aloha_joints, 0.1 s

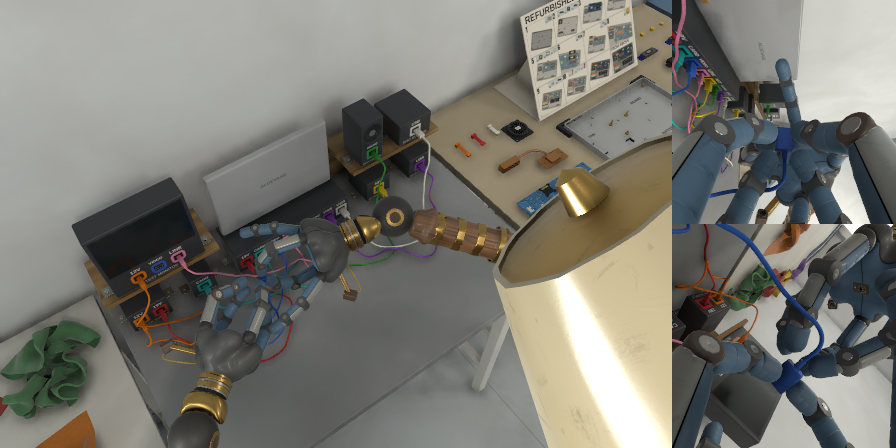R joints 52 46 -85 104 -82 40 130, 692 67 230, 24 95 -21, 6 20 98, 13, tips 0 -16 163, 116 0 177, 0 16 163, -116 0 177. L joints 80 56 -114 120 54 0 -141, 674 98 231, 67 -74 -2, 52 45 73, 25, tips 0 23 178, 22 0 179, 0 -22 179, -22 0 179. Torso joints 356. Base. Camera 86 239 1184, 52 -30 -80, -56 -83 -5
[1.396, 0.979, -1.989, 2.096, 0.935, -0.005, -2.462, 0.13, 0.000, 0.023, 0.178, 0.022, 0.000, 0.179, 0.000, -0.022, 0.179, -0.022, 0.000, 0.179, 0.905, 0.796, -1.483, 1.821, -1.429, 0.695, 2.262, 0.07, 0.000, -0.016, 0.163, 0.116, 0.000, 0.177, 0.000, 0.016, 0.163, -0.116, 0.000, 0.177, 0.356, 0.000, 0.000, 0.000]

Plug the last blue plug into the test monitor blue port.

[1.382, 0.971, -1.985, 2.099, 0.929, -0.014, -2.458, 0.13, 0.000, 0.023, 0.179, 0.022, 0.000, 0.179, 0.000, -0.022, 0.179, -0.022, 0.000, 0.179, 0.911, 0.795, -1.490, 1.829, -1.443, 0.685, 2.277, 0.00, 0.000, -0.003, 0.150, 0.116, 0.000, 0.177, 0.001, 0.005, 0.156, -0.116, 0.000, 0.176, 0.356, 0.000, 0.000, 0.000]
